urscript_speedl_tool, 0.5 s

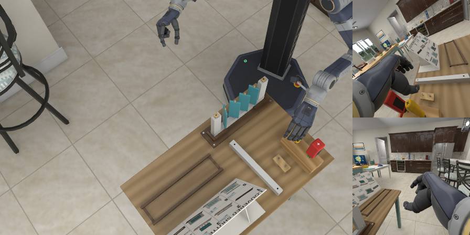R -139 1415 996, 7 63 -77, -78 -45 -44, 30, tips 15 16 124, 15 78 125, 7 43 74, -10 40 66, -21 39 59. L 337 1530 622, -33 90 -29, 39 41 82, 53, tips 15 -14 124, 21 -81 126, 4 -83 125, -12 -81 122, -27 -84 109. Base. Camera 1779, -7 91 41, 100 8 0

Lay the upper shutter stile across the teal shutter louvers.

speedl(in_tool([0.000, 0.000, 0.000, 0.00, 0.00, 0.00]), a=5) # right
rq_move(176) # right
set_thumb([0.000, 0.000, 0.000]) # right
set_index([0.000, 0.000, 0.000]) # right
set_middle([0.000, 0.000, 0.000]) # right
set_ring([0.000, 0.000, 0.000]) # right
set_little([0.000, 0.000, 0.000]) # right
speedl(in_tool([0.038, -0.032, 0.188, -0.25, -0.49, 0.39]), a=5) # left
rq_move(134) # left
set_thumb([0.000, -0.004, -0.001]) # left
set_index([0.000, 0.002, -0.001]) # left
set_middle([0.000, 0.003, -0.001]) # left
set_ring([0.000, 0.000, 0.000]) # left
set_little([0.000, 0.007, 0.000]) # left
set_base([0.000, 0.000, 0.000])
